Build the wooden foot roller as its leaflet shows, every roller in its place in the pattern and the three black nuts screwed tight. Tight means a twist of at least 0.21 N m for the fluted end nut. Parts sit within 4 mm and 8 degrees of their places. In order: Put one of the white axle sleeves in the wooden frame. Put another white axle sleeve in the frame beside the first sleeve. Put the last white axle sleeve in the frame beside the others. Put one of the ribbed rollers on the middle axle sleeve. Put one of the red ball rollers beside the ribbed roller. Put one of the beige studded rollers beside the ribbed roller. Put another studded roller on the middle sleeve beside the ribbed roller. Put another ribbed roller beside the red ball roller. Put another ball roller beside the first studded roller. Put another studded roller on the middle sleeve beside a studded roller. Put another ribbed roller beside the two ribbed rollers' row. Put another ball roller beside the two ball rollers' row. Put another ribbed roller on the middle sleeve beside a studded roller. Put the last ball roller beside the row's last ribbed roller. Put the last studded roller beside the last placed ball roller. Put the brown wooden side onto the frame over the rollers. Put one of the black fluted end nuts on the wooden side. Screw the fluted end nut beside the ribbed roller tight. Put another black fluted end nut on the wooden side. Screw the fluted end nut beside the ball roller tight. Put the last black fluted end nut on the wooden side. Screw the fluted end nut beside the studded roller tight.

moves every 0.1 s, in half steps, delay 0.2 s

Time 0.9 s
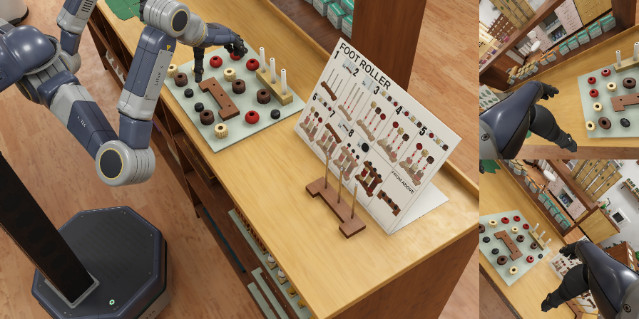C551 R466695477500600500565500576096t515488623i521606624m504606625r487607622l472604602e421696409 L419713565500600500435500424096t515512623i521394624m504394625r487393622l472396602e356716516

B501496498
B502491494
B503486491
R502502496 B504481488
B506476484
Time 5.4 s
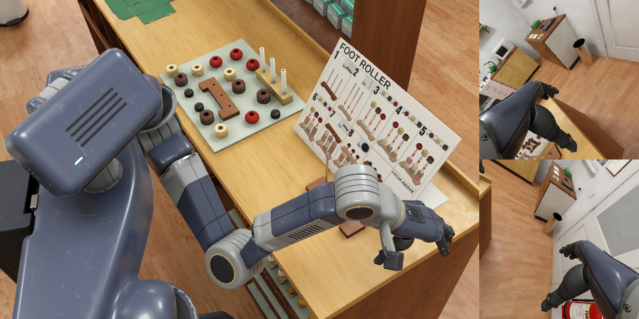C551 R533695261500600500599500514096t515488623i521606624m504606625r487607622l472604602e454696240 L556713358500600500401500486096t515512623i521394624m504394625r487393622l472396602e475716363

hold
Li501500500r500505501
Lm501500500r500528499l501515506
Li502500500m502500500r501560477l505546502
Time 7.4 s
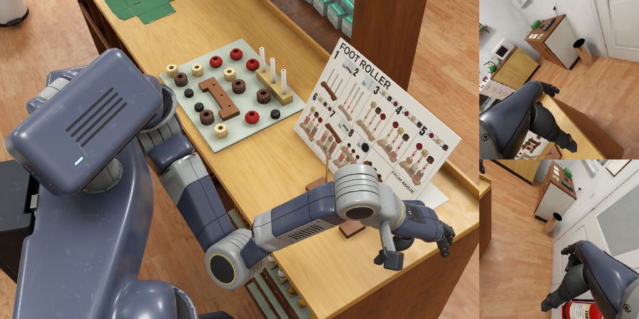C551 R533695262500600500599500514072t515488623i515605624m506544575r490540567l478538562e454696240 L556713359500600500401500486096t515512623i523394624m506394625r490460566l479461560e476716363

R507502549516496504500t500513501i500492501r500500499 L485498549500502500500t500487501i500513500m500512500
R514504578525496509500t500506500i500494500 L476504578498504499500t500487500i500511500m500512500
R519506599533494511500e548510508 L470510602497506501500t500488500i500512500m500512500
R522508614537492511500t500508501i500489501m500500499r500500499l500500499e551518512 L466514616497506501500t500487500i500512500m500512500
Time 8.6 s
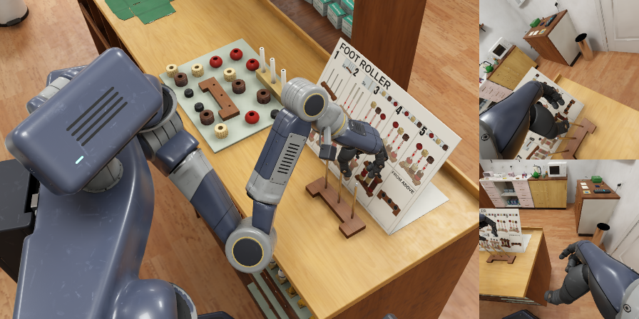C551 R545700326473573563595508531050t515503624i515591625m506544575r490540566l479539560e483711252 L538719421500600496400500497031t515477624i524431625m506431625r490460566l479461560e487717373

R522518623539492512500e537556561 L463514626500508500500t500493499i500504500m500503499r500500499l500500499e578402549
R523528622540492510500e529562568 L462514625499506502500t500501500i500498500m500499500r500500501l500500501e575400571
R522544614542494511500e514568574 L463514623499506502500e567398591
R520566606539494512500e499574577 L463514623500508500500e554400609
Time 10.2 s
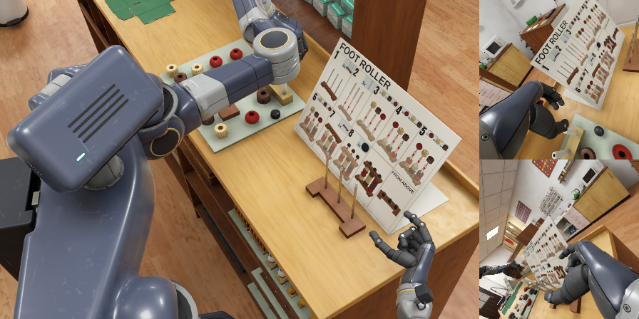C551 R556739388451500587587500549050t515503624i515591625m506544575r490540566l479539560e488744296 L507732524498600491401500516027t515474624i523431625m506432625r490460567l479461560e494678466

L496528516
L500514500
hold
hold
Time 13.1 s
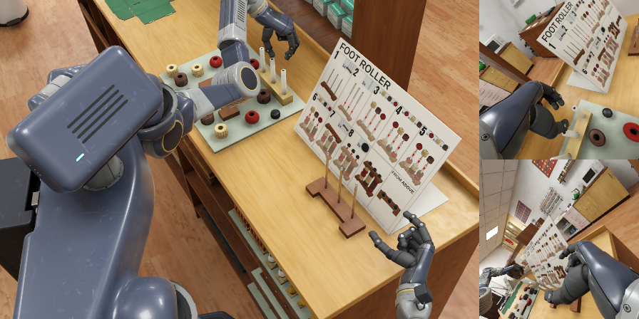C551 R556738388451501587587500549050t515503624i515591625m506544575r490540566l479539560e488745296 L505738533498600491402500518027t515474624i523431625m506432625r490460567l479461560e474712475

Le462518511
hold
L497498496
hold
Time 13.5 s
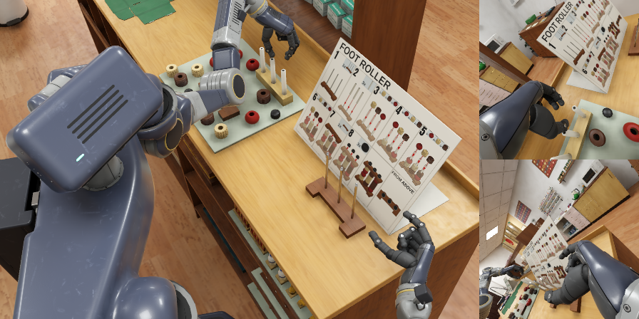C551 R555738388451501587587500549050t515503624i515591625m506544575r490540566l479539560e488745296 L505739533498600491402500518027t515474624i523431625m506432625r490460567l479461560e467716477

hold
hold
L502500483
L506506469
L507524467502498501500
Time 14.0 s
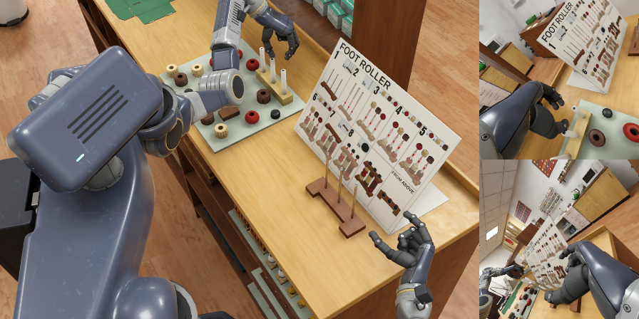C551 R555738388451501587587500549050t515503624i515591625m506544575r490540566l479539560e488745296 L505739531499600491402500518027t515474624i523431625m506432625r490460567l479461560e467717476

L505542473
L501554485500500500500
L500556496
L498550499
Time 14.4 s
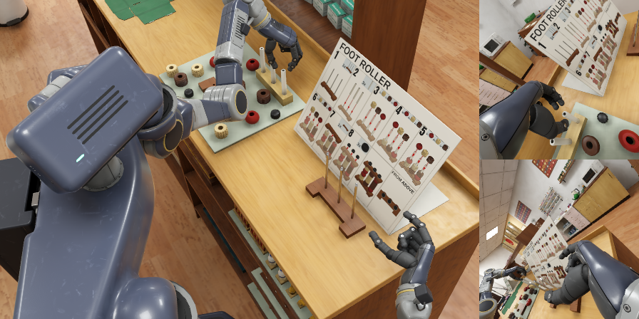C551 R556738388451500587587500549050t515503624i515591625m506544575r490540566l479539560e488745296 L506749527498600491401500517027t515474624i523431625m506432625r490460567l479461560e468724471

L496538498t500497500i500503500m500503500
L497530496t500496500m500504500
L499522497i500504500m500504500
L499512497t500497500i500504500m500504500
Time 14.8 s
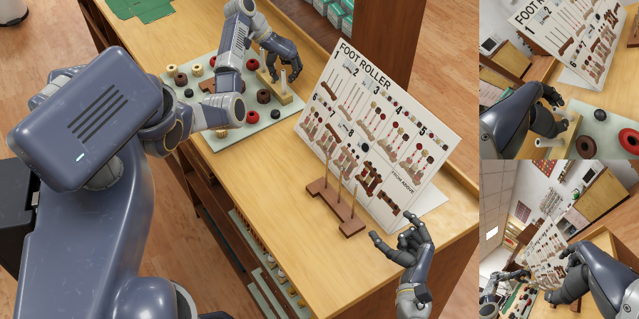C551 R555738388451501587587500549050t515503624i515591625m506544575r490540566l479539560e488745296 L506757527498600491401500517022t515471624i523434625m506435625r490460567l479461560e467728469

Lt500497500i500504500m500504500
Lt500497500i500504500m500504500
Lt500497500i500504500m501504500
Lt500497500i500504500m501504500
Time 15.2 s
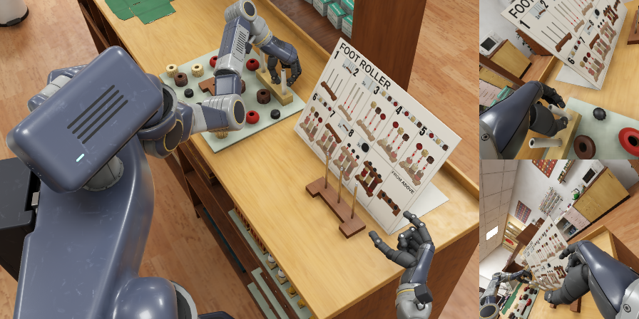C551 R556738388451501587587500549050t515503624i515591625m506544575r490540566l479539560e488745296 L506758527498600491401500517013t515468624i523439625m506440625r490460567l479461560e466728468

Lt500497500i500504500m500503500
Lt500499500m499500500
Lt500497499i500500499m500502499r500500499l500500499
Lt500495498i500501499r500500497l500500497
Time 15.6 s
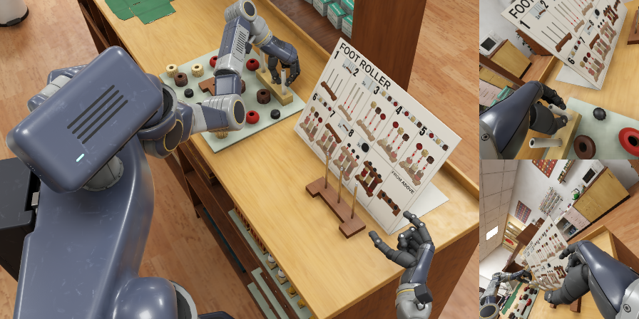C551 R556738388451500587587500549050t515503624i515591625m506544575r490540566l479539560e488745296 L506758527498600492401500517009t515466624i523443625m506442625r490460567l479461560e466728468

Ll501500497
Lt500494498m499504498r500500497
Lt500494498i499503499r500500497l501499497
Lt500493498m499505498
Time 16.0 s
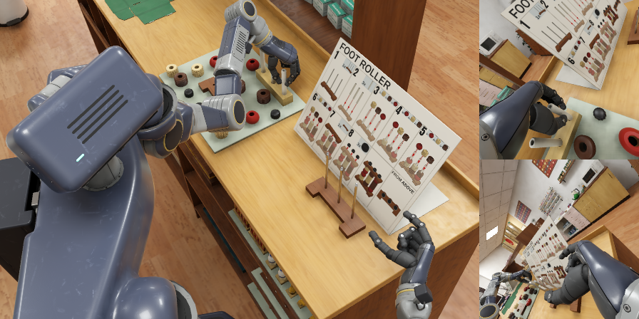C551 R556738388451501587587500549050t515503624i515591625m506544575r490540566l479539560e488745296 L506758527498600492401500517008t516465623i524442625m506442625r490460563l479461557e466728468

L496494498r500500497l500500498
L496478498r500500497l500500498
L498456499t500493498l500500498
L500428496i500504499r499499497l500499498
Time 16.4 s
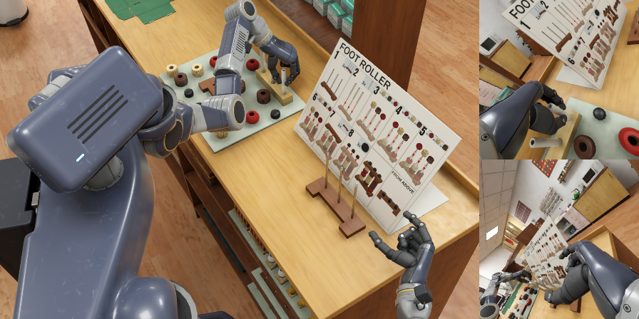C551 R556738388451501587587500549050t515503624i515591625m506544575r490540566l479539560e488745296 L506757527498600491401500517007t516465623i523443624m506443625r491460560l479460554e466728469

L500408488t500492498l500499498
L507418467500502500500
L514440444t500491498i499504499m500505498r500499499l500499499
L519454431501502498500t500490497m500506498e485526485
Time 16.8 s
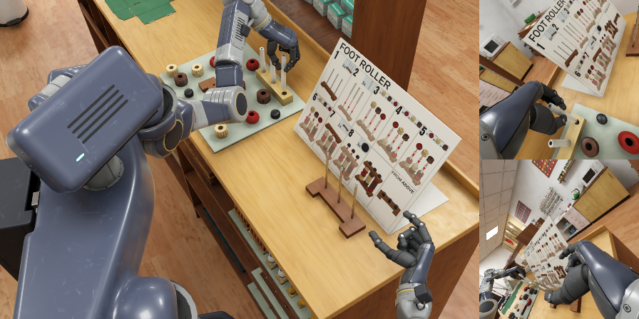C551 R555738388451501587587500549050t515503624i515591625m506544575r490540566l479539560e488745296 L508739522498600492402500518006t515464624i524443625m506443625r490459557l478459552e469723471

L526460410t500489496i499505498m500506497r500499499e450542491
L531466389499502497500t500488496i499506498m500508497r500499499e450544487
L534470379499504497500e468536483
L535468378499504497500e477524488
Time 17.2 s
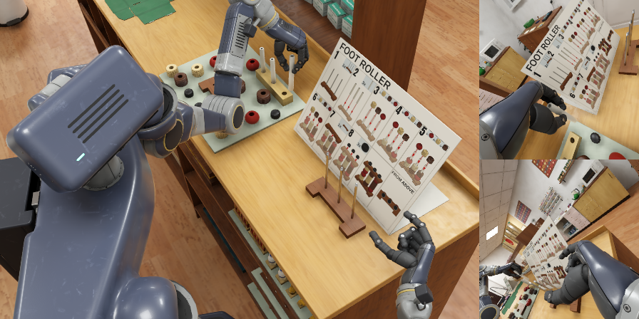C551 R555738388451500587587500549050t515503624i515591625m506544575r490540566l479539560e488745296 L513731505499600493402501519005t515464624i524444625m506443625r490458556l478458551e463731467

L536468379499504497500e477514496
L536468380e477502508
L534468379499502497500e481492517
L534468379499504497500e488480526
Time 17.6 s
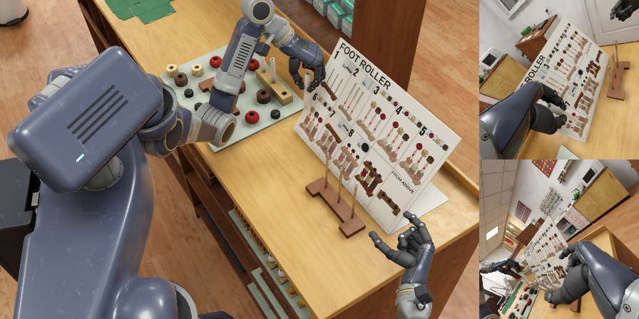C551 R556738388451500587587500549050t515503624i515591625m506544575r490540566l479539560e488745296 L522725480500600495402501521005t515464624i524444625m506444625r490457556l478458551e458734466

L536468380499504497500e497464535
L536468380e509454537
L536468380499502497500e537458520
L536468380499504497500e564464500
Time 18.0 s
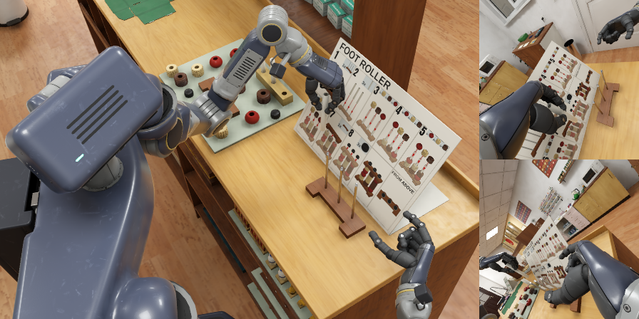C551 R556738388451500587587500549050t515503624i515591625m506544575r490540566l479539560e488745296 L530718454501600496403502524005t515464624i524444625m506444625r490457556l478458551e458728473

L536468380499504497500e576466487
L534472384e578466479
L528494399501502498500
L522516423501502498500
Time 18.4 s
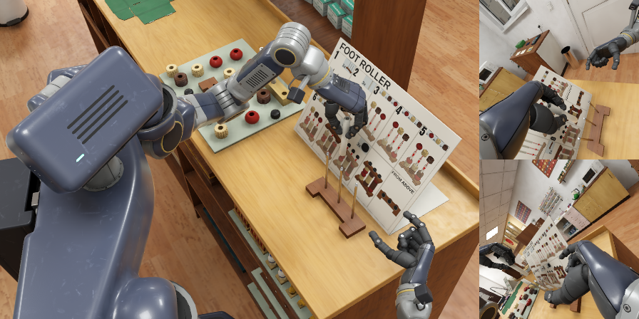C551 R556738388451500587587500549050t515503624i515591625m506544575r490540566l479539560e488745296 L538712429502600496403503526005t515464624i524444625m506444625r490457556l478458551e473720471

L511530456499502497500
L501532485
L497520501
hold
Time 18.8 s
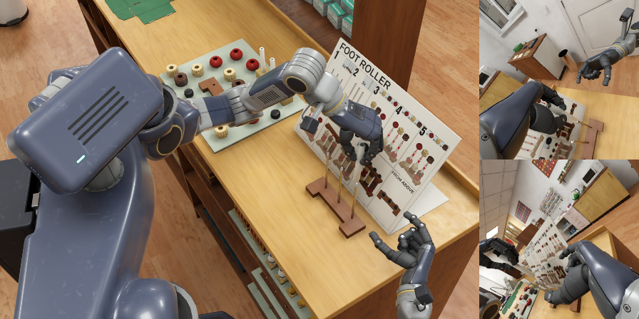C551 R556738388451500587587500549050t515503624i515591625m506544575r490540566l479539560e488745296 L541717418503600496404504527005t515464624i524444625m506444625r490457556l478458551e477722467

L498500499
hold
hold
L499500502
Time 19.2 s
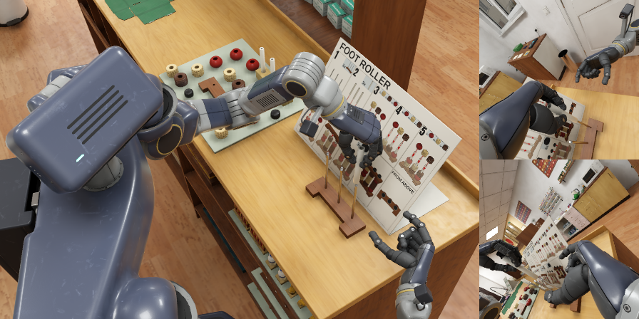C551 R556738388451500587587500549050t515503624i515591625m506544575r490540566l479539560e488745296 L541718418503600496404504527005t515464624i524444625m506444625r490457556l478458551e476723466

L499502502
L499506502
L498508499
L498510499
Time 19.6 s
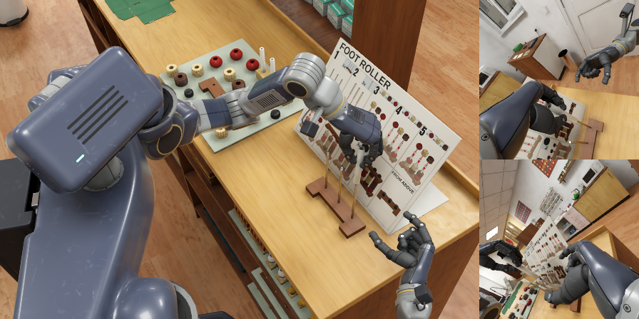C551 R556738388451500587587500549050t515503624i515591625m506544575r490540566l479539560e488745296 L542719418503600496404504527005t515464624i524444625m506444625r490457556l478458551e475724466

L498510499
L498510504497500501500
L498506504496500500500
L497502501
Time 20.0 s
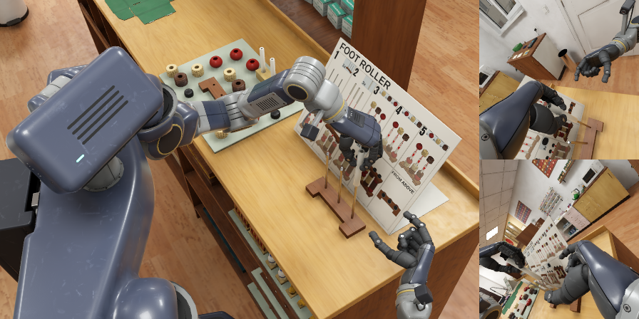C551 R556738388451500587587500549050t515503624i515591625m506544575r490540566l479539560e488745296 L542722419503600494404504527005t515464624i524444625m506444625r490457556l478458551e474725466

hold
hold
L498520499t501488497i498506498m500508496
L498542499
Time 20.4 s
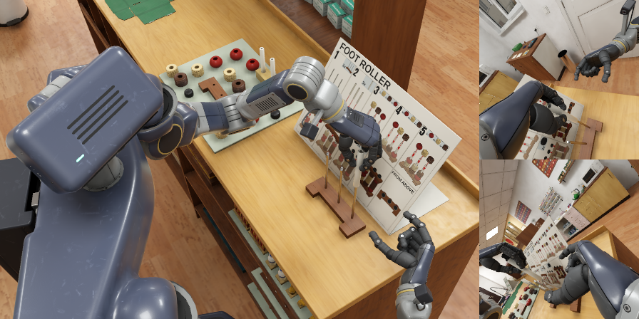C551 R556738388451500587587500549050t515503624i515591625m506544575r490540566l479539560e488745296 L542722419503600494404505527005t515464624i524444625m506444625r490457556l478458551e473726466

L498560499
L498574499e455542482
L498580499t501489496i499504498m499507496
L497580501t501491497
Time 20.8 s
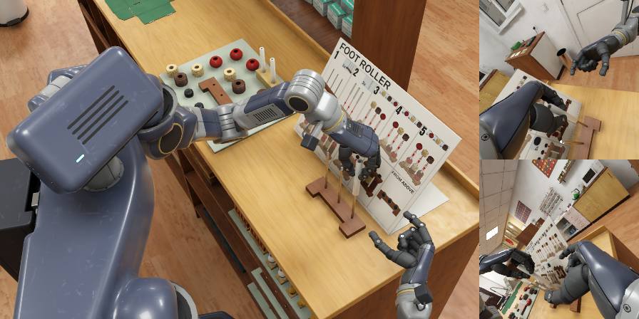C551 R556738388451500587587500549050t515503624i515591625m506544575r490540566l479539560e488745296 L542737419503600494404505527006t515464624i523444625m506444625r490457556l478458551e465734462

L496578498i499504499m500506497
L498570499t501493498i500503499m500504498
L498552499500500500500t500498500i500501500m500501500
L498534499t500501500i500499500m500499500
